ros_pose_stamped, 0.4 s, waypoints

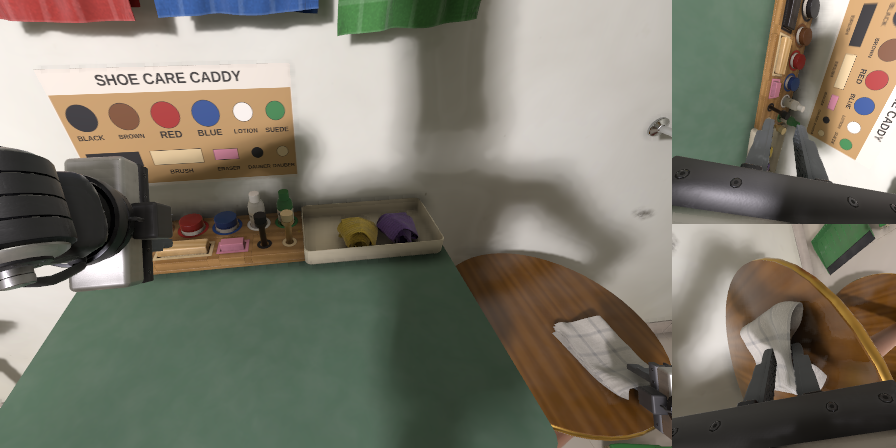R 343 -647 649, 71 -34 -62, -64 6 -77, 20. L 464 140 1027, 76 -3 -64, 64 -3 76, 24. Base. Head -10 37. Camera 126 -15 1265, 79 -14 -60, -17 -98 0
right_pose: {position: {x: 0.3432, y: -0.6467, z: 0.6493}, orientation: {x: -0.560, y: 0.704, z: -0.395, w: 0.190}}
right_gripper: {position: 0.0199}
left_pose: {position: {x: 0.4642, y: 0.1399, z: 1.0268}, orientation: {x: 0.655, y: 0.627, z: 0.293, w: 0.304}}
left_gripper: {position: 0.0243}
base: {forward: 0.0000, left: 0.0000, turn_left: 0.000}
head: {pan: -0.174, tilt: 0.646}

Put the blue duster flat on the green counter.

right_pose: {position: {x: 0.3137, y: -0.6332, z: 0.6652}, orientation: {x: -0.558, y: 0.703, z: -0.398, w: 0.192}}
left_pose: {position: {x: 0.4639, y: 0.1401, z: 1.0270}, orientation: {x: 0.655, y: 0.627, z: 0.293, w: 0.304}}
base: {forward: 0.0000, left: 0.0002, turn_left: 0.001}
